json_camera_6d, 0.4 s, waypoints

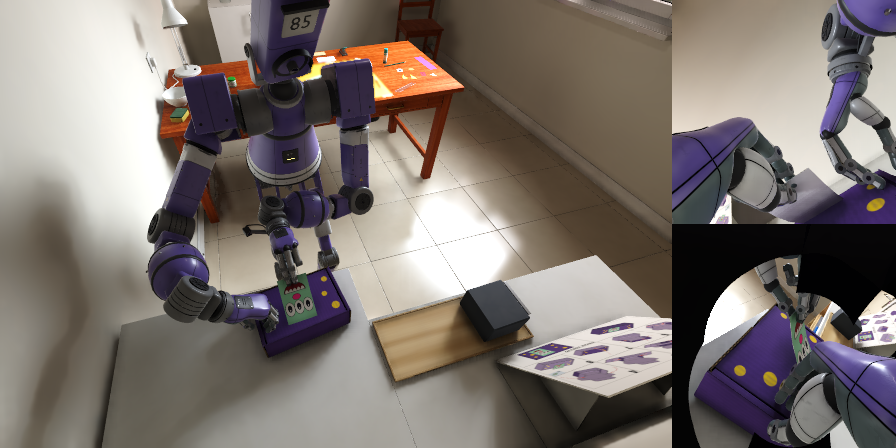R -193 245 794, 1 72 70, 91 -29 28, 20, tips 15 29 125, 21 64 126, 4 64 125, -13 65 122. L -114 140 815, 32 95 -3, -24 11 96, 0, tips 15 -40 125, 24 -51 126, 7 -52 126, -10 -41 59. Base. Camera 1644, -1 -67 -75
{"right": {"position": [-0.193, 0.245, 0.794], "rotation": [-0.405, -0.633, 0.660, 0.914, -0.288, 0.285], "gripper": 0.020, "thumb": [0.015, 0.029, 0.125], "index": [0.021, 0.064, 0.126], "middle": [0.004, 0.064, 0.125], "ring": [-0.013, 0.065, 0.122]}, "left": {"position": [-0.114, 0.140, 0.815], "rotation": [-0.916, 0.303, -0.262, -0.241, 0.107, 0.965], "gripper": 0.000, "thumb": [0.015, -0.040, 0.125], "index": [0.024, -0.051, 0.126], "middle": [0.007, -0.052, 0.126], "ring": [-0.010, -0.041, 0.059]}, "base": [0.000, 0.000, 0.000]}

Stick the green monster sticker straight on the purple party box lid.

{"right": {"position": [-0.193, 0.248, 0.796], "rotation": [-0.400, -0.636, 0.660, 0.916, -0.280, 0.286], "gripper": 0.020, "thumb": [0.015, 0.029, 0.125], "index": [0.021, 0.064, 0.125], "middle": [0.004, 0.065, 0.126], "ring": [-0.013, 0.065, 0.122]}, "left": {"position": [-0.114, 0.139, 0.813], "rotation": [-0.916, 0.303, -0.261, -0.236, 0.116, 0.965], "gripper": 0.000, "thumb": [0.016, -0.047, 0.123], "index": [0.024, -0.049, 0.125], "middle": [0.006, -0.048, 0.125], "ring": [-0.010, -0.041, 0.059]}, "base": [0.000, 0.000, 0.000]}
